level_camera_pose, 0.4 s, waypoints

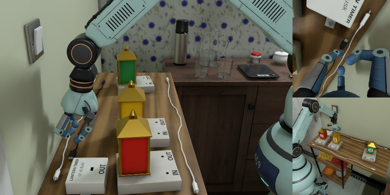R -188 440 725, -16 99 0, -98 -16 7, 10, tips 0 0 147, 16 10 108, -17 9 109. Base. Camera 493, 0 40 92, 100 -1 0
R453610431484599500402484507010t500500500i500500500m500500500 B500500500

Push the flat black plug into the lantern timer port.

R451612431483599500402484507010
